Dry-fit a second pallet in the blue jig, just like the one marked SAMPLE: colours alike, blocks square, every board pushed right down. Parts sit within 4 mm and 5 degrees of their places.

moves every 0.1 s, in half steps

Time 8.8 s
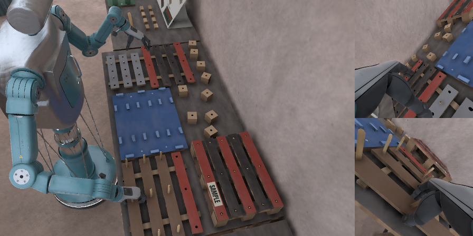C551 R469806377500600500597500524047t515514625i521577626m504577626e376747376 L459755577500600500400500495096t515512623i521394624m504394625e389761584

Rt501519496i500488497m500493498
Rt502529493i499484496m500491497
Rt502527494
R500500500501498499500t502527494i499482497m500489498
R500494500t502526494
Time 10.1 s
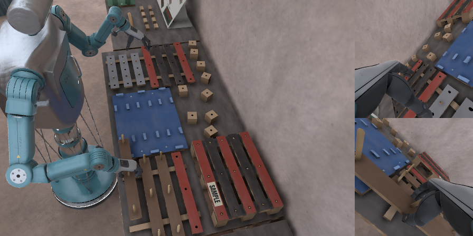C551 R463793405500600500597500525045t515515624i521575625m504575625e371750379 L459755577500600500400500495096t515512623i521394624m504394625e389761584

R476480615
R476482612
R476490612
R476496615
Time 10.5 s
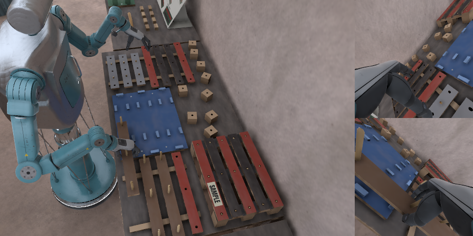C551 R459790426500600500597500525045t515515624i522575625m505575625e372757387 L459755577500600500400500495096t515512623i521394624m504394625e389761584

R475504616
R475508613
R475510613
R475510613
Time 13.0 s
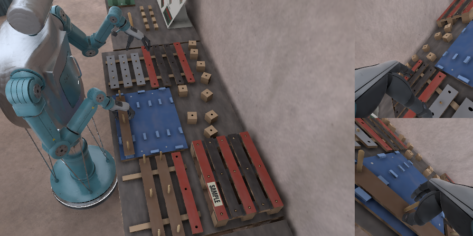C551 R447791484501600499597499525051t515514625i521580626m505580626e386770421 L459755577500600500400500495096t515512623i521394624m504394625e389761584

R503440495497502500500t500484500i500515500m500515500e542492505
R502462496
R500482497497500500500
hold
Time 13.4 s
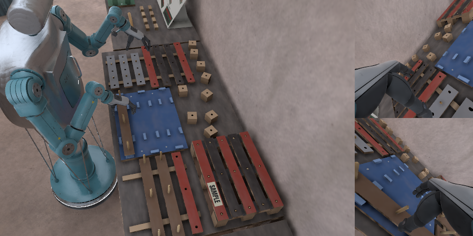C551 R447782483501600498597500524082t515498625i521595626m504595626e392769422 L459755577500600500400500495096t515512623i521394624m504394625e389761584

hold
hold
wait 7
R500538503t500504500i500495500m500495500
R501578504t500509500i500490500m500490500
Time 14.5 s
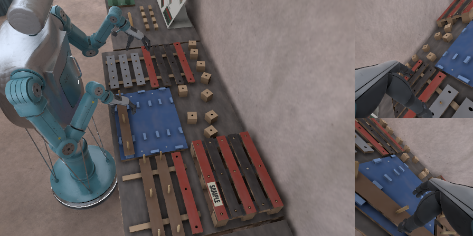C551 R448783483501600497597499524082t515498625i521595626m504595626e391769422 L459755577500600500400500495096t515512623i521394624m504394625e389761584

R500596500t500510500i500489500m500489500
R500588497t500509500i500489500m500488500
R499560499t500509500i500489500m500488500
R499530501t500509500i500490500m500493500
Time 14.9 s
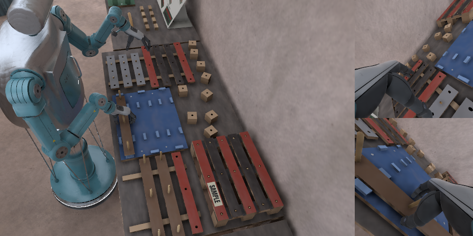C551 R447802483501600497597500524054t515510625i521579626m505579626e384770418 L459755577500600500400500495096t515512623i521394624m504394625e389761584

Rt500509500i500495500m500494500
R500502500t500498499m500498499
Rt501508499i500493499m500495499
Rt501519497i500486497m500493498
R500500500501500501500t502527495i499483496m500491498
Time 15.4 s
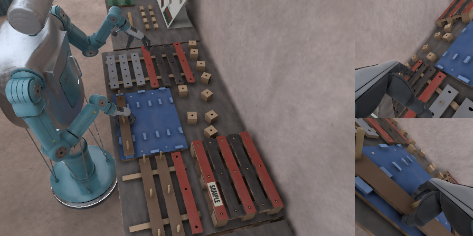C551 R448804483501600497597500524045t515514624i521574625m505574625e384770418 L459755577500600500400500495096t515512623i521394624m504394625e389761584

Rm500492497
R501498499t502527494i499482496m500489497
R501496499t502525495i500483496
R500494500t502523496m500490498
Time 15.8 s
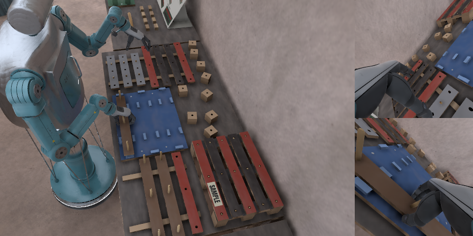C551 R448803483500600498597500524044t515514624i521573625m504574625e384770418 L459755577500600500400500495096t515512623i521394624m504394625e389761584

R499482501t501522496i500485497m500491498
R499470501t501521496i500486497
R498478507503500500500t501520497i500487497m500492498
R498492510506500500500t501519497
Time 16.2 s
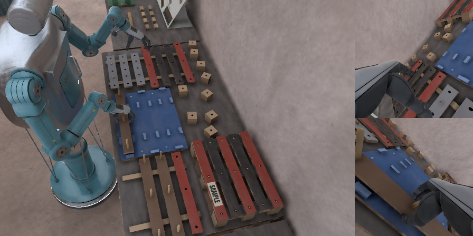C551 R447799484501600499597500524045t515514625i521573625m504574626e385770419 L459755577500600500400500495096t515512623i521394624m504394625e389761584

R497502508504500502500t501518497i499488498m500493498
Ri499489498
R500502500t501517497
hold
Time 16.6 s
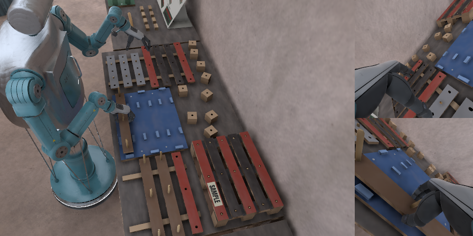C551 R447800485500600500597500524045t515514624i521573626m504574626e384770419 L459755577500600500400500495096t515512623i521394624m504394625e389761584

hold
Rt501518497
hold
R501502501t501519497i500488497
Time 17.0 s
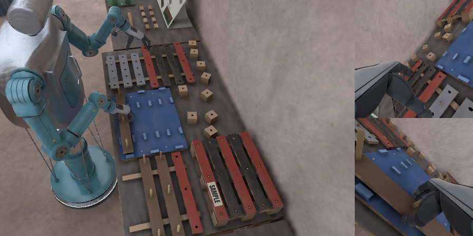C551 R447800485500600500597500524045t515514624i521573626m504574626e384770419 L459755577500600500400500495096t515512623i521394624m504394625e389761584

R504506502500498500500
R504510502
R501510499
R499512499
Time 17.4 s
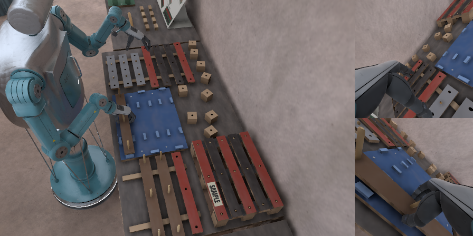C551 R448802485500600500597500525045t515514624i521573625m504574626e384770419 L459755577500600500400500495096t515512623i521394624m504394625e389761584

R500512500
R500512500
R500510500
R500508500t500520497i499487498
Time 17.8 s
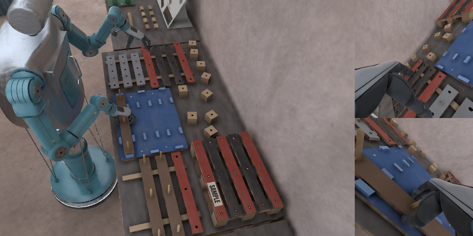C551 R448805485500600500597500525045t515514624i521573625m504574625e384770418 L459755577500600500400500495096t515512623i521394624m504394625e389761584

R499504501
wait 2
Rt501516498i500490498m500494499
R500500500t500507499i500496499m500497499
Rt500499500i500501500m500501500
R500496500t500499500i500501500
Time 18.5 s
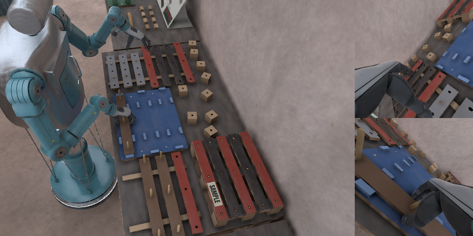C551 R447805485500600500597500525047t515512624i520574626m504574625e384770419 L459755577500600500400500495096t515512623i521394624m504394625e389761584

R500488500t500499500i500502500m500502500e509498498
R501476499t500499500i500502500m500502500
R503464492t500496500i500505500m500505500
R508452482t500492500i500512500m500511500
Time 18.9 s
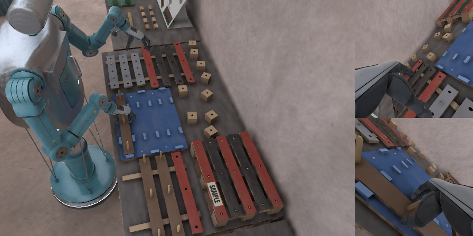C551 R448800484500600500597500525052t515510624i520577626m504577626e385770418 L459755577500600500400500495096t515512623i521394624m504394625e389761584

R520444456t500488500i500516500m500516500
R531440427t500488500i500515500m500515500
R539444409t500494500
R541450405
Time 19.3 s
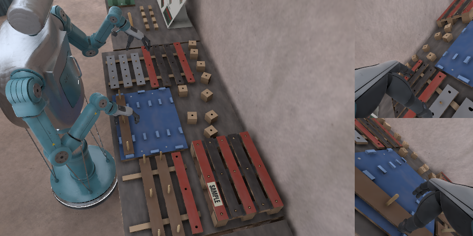C551 R452790473500600500597500525081t515498624i521594626m504593626e389767410 L459755577500600500400500495096t515512623i521394624m504394625e389761584

R541456402e520466426
R543460400
R546470398
R544482396i501500500
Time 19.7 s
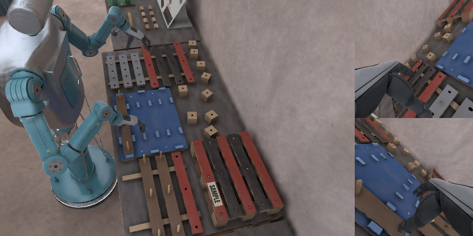C551 R462780450500600500597500525083t515498624i521595626m504595626e392759394 L459755577500600500400500495096t515512623i521394624m504394625e389761584

R544492394
R544500394
R544504394
R547504394
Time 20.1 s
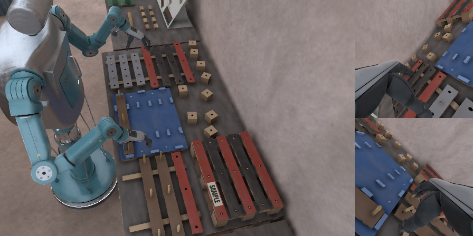C551 R471779427500600500597500525083t515498624i521595626m504595626e390751382 L459755577500600500400500495096t515512623i521394624m504394625e389761584

R547504394
R544504394
R544506394
R544506394
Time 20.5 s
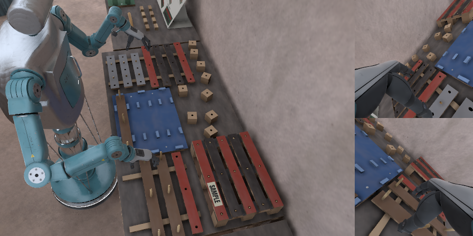C551 R481780405500600500597500525083t515498624i521595626m504595626e390743375 L459755577500600500400500495096t515512623i521394624m504394625e389761584

R544508396499502499500
R541512405
R530520431
R517526458
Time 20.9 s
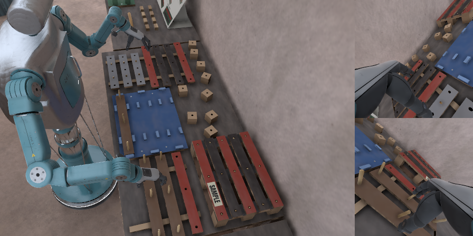C551 R488782387500600500597500525083t515498624i521595626m504595626e395740374 L459755577500600500400500495096t515512623i521394624m504394625e389761584

R507518483
R502508496
hold
hold
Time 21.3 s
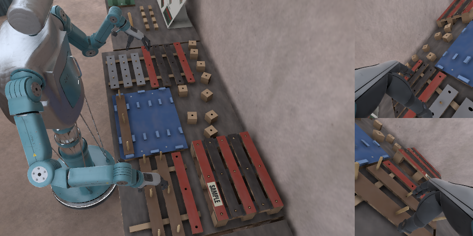C551 R490785383500600500597500525083t515498624i521595626m504595626e395740374 L459755577500600500400500495096t515512623i521394624m504394625e389761584

R500538503t500503500i500499500m500498500
R499576501t500508500i500493500m500492500
R499596501t500512500i500490500m500489500
R500590500t500511500i500490500m500488500
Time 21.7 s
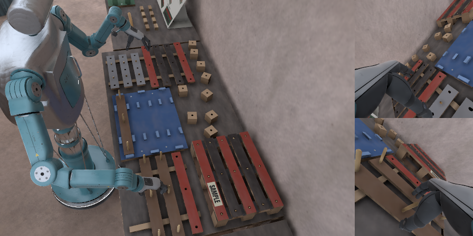C551 R490798383500600500597500525069t515505624i521589626m504588626e395744378 L459755577500600500400500495096t515512623i521394624m504394625e389761584

R500562500t500511500i500490500m500488500
R500528500t500510500i500490500m500488500
Rt500510500i500489500m500494500
R500502500t500496500i500494500m500499500
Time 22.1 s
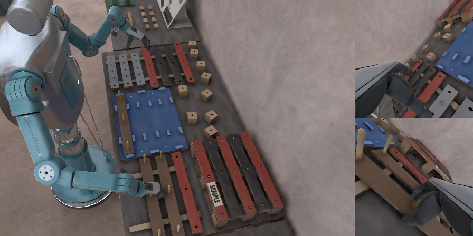C551 R490806383500600500597500525047t515515625i521577626m504577626e396747381 L459755577500600500400500495096t515512623i521394624m504394625e389761584

Rt501503499i500497499m500497499
Rt501515498i499491498m500493498
Rt502527495i499486497m500491498
Rt502528494i499485496m500490497
R500498500t502528494i500483496m501488497
Rt502526494
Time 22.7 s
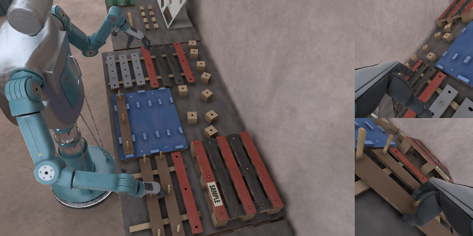C551 R489806383500600500597500525044t515516624i521575625m504575625e396747381 L459755577500600500400500495096t515512623i521394624m504394625e389761584

R500492500t502525495i500484497m501489498
R500474503t501523495i499486497m500490497
R498452510t501522496i499487498m500490498
R497434535t501520497i499488498m500491498
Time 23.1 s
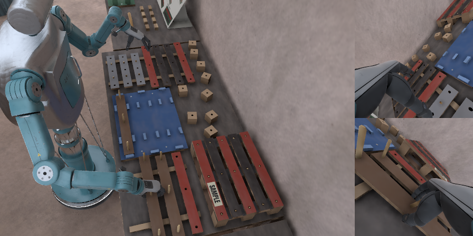C551 R489802384500600500597500525044t515515624i521574625m504575626e395746379 L459755577500600500400500495096t515512623i521394624m504394625e389761584

R493428565t501519497i499489498
R489432587t501518497m500492498
R489440598t501517497i500490498
R487448605
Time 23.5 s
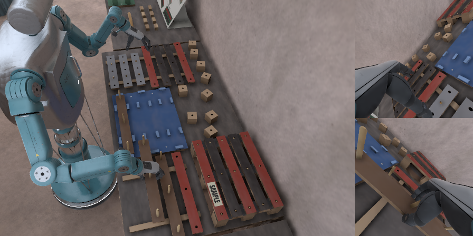C551 R487788401500600499597500524045t515515624i521574625m504575626e394745378 L459755577500600500400500495096t515512623i521394624m504394625e389761584

R488454607i500491498
R488464610
R486472611
R486484614t501519497i499490498
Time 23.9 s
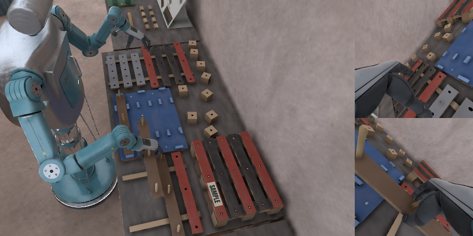C551 R485780424500600500597500524045t515515624i521574625m504575626e399750385 L459755577500600500400500495096t515512623i521394624m504394625e389761584

R486492617
R486498617
R486498617
R485500615
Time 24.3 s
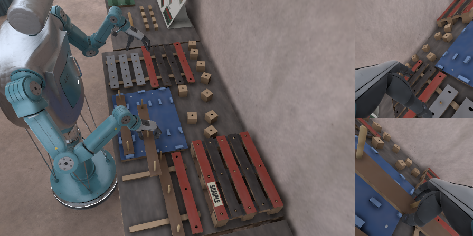C551 R482779448500600500597500524045t515515624i521574625m504575626e406756398 L459755577500600500400500495096t515512623i521394624m504394625e389761584

R485500615
R486500614
R488504613
R488520604
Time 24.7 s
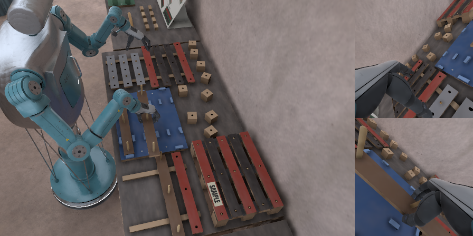C551 R480779472500600500597500524045t515515624i521574625m504575626e412759416 L459755577500600500400500495096t515512623i521394624m504394625e389761584

R489540593e507506558
R490564579e502504538
R492578563e494508532
R493574541e486510523
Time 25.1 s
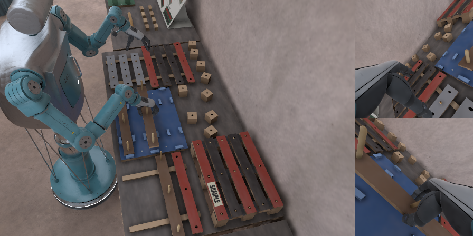C551 R478792489500600499597500524045t515515624i521574625m504575626e412761426 L459755577500600500400500495096t515512623i521394624m504394625e389761584

R495556521
R498532507
R500514500
hold
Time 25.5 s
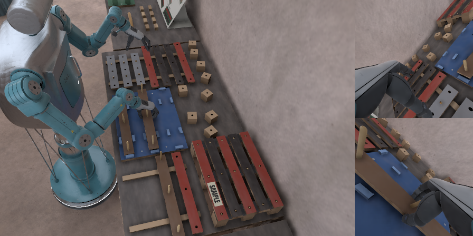C551 R477800492500600500597500525045t515515624i521574625m504575626e410762428 L459755577500600500400500495096t515512623i521394624m504394625e389761584

hold
R500498500t500520496i500489498
hold
hold
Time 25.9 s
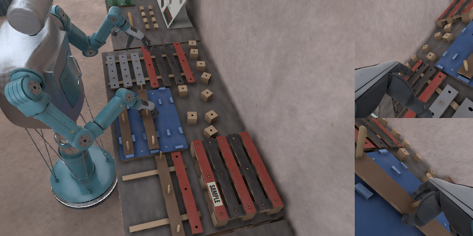C551 R477800492500600500597500525045t515515624i521574625m504575626e410762428 L459755577500600500400500495096t515512623i521394624m504394625e389761584

R501502501497498500500t500519497m500491497
R500504503
R500508503497498500500
R500510500
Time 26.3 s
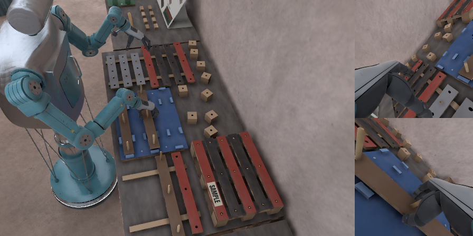C551 R477801493500600498597500526045t514515624i521574625m504574626e410762428 L459755577500600500400500495096t515512623i521394624m504394625e389761584

R500510497
R499510499
R500512500
R500512500
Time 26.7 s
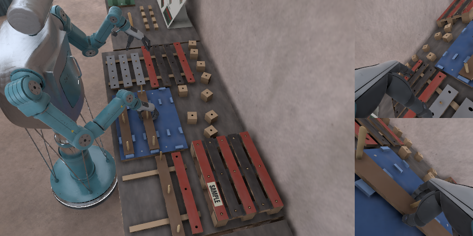C551 R477803492500600498597500526045t514515624i521574625m504574626e410762428 L459755577500600500400500495096t515512623i521394624m504394625e389761584

R500512500
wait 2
Rt501515498i500492499m500494498
Rt500505500i500497500m500498500
R500498500t500499500i500501500m500501500
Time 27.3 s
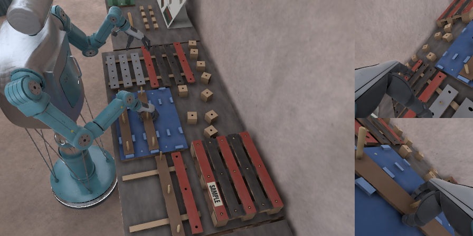C551 R477805492500600498597500526046t515514624i521574625m503575625e410762428 L459755577500600500400500495096t515512623i521394624m504394625e389761584

R500496500t500499500i500501500m500501500
R500486500t500499500i500502500m500502500
R500476500t500498500i500502500m500502500
R502466493t500495500i500506500m500507500
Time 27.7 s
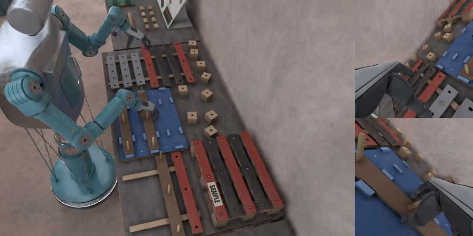C551 R477802492500600498597500526050t515512625i521577625m503577626e410762428 L459755577500600500400500495096t515512623i521394624m504394625e389761584

R507460481t500491500i500512500m500512500
R516462451t500487500i500516500m501516500
R524466422i500513500m501513500
R531474403
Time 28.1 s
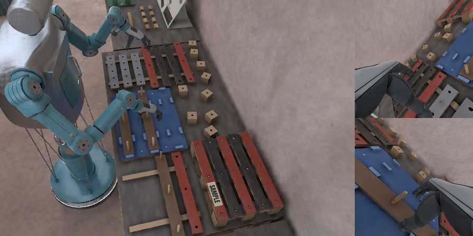C551 R480794483500600498597500526078t515500625i521593626m504593626e411760421 L459755577500600500400500495096t515512623i521394624m504394625e389761584

R533480396t500499500
R533484393e500478422
R533486393500502500500e499474423
R535486392
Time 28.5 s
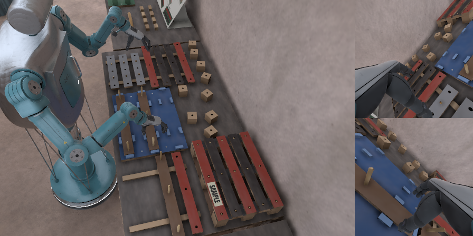C551 R488790458500600498597500525082t515498625i521595626m504596626e411756406 L459755577500600500400500495096t515512623i521394624m504394625e389761584

R533488393
R533486393503500500500
R533486393
R535486392
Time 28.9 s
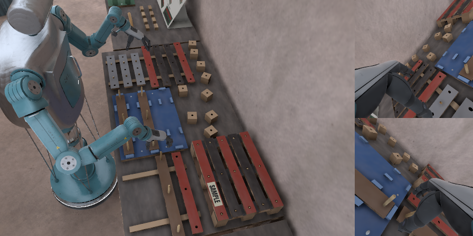C551 R495787435500600500597500525082t515498625i521595626m504596626e410750393 L459755577500600500400500495096t515512623i521394624m504394625e389761584

R533486393
R533486393
R533486393
R533486393500502500500
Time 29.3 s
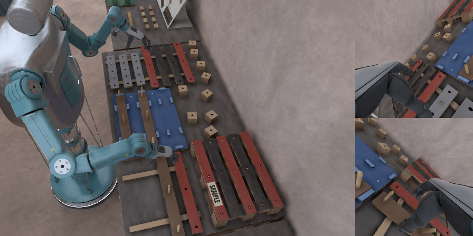C551 R502784412500600500597500525082t515498625i521595626m504596626e410743385 L459755577500600500400500495096t515512623i521394624m504394625e389761584

R533488393
R532492397
R530496407500500500500
R522508432
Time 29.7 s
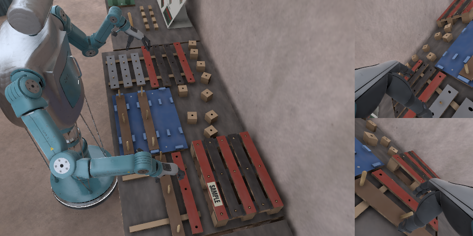C551 R508783391500600500597500525082t515498625i521595626m504596626e413737382 L459755577500600500400500495096t515512623i521394624m504394625e389761584

R514518458
R504516483
hold
R500500500
hold
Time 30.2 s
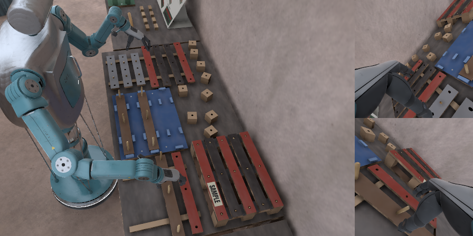C551 R509785388500600500597500525082t515498625i521595626m504596626e415736383 L459755577500600500400500495096t515512623i521394624m504394625e389761584

R500506500t501501500i500498500m500498500
R501540501t501507500i500493500m500493500
R501576501t500511500i500489500m500489500
R500592500t500510500i500489500m500489500
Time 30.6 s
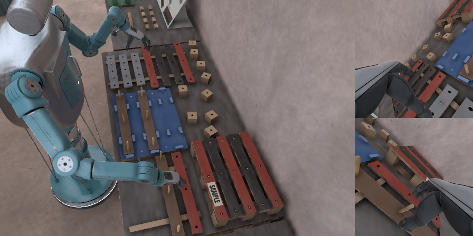C551 R509791388500600500597500525073t515503625i521590626m504591626e415738385 L459755577500600500400500495096t515512623i521394624m504394625e389761584

R500588500t500510500i500489500m500488500
R500560500t500510500i500489500m500488500
R500530500t500510500i500495500m500494500
Rt500497500i500494500m500495500
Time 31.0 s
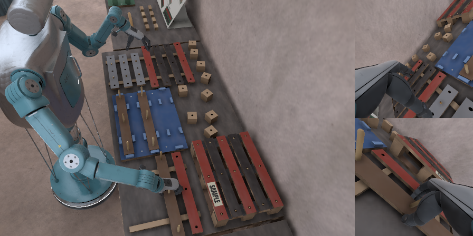C551 R509806388500600500597500525048t515514625i521577626m504577626e418741391 L459755577500600500400500495096t515512623i521394624m504394625e389761584

Rt501507499i500494499m500497499
R500502500t501518497i500487498m500493498
Rt502529494i499485496m500492497
Rt502526494
R500500500t502527494i499483496m500490497
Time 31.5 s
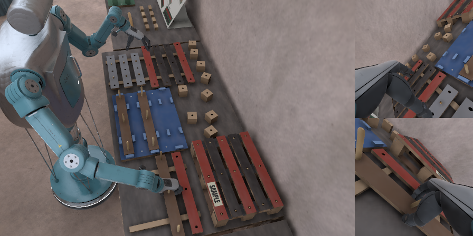C551 R509806388500600500597500525044t515515624i521574625m504575625e418741391 L459755577500600500400500495096t515512623i521394624m504394625e389761584

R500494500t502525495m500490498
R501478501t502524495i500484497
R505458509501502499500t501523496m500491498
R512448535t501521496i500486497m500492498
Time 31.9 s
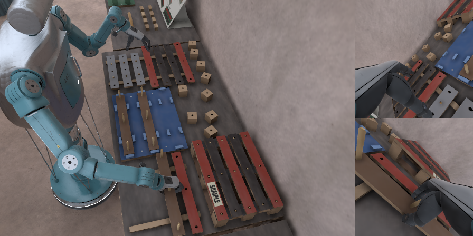C551 R510801389500600500597500524044t515515624i521574625m504574626e417741389 L459755577500600500400500495096t515512623i521394624m504394625e389761584

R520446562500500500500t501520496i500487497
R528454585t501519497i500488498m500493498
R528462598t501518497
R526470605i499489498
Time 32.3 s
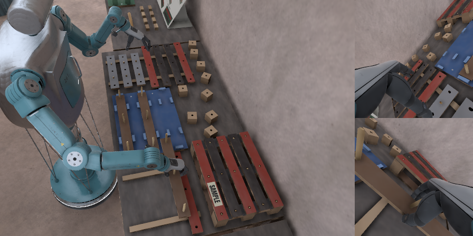C551 R515792407500600500597500524045t515515624i522574626m504574626e420741393 L459755577500600500400500495096t515512623i521394624m504394625e389761584

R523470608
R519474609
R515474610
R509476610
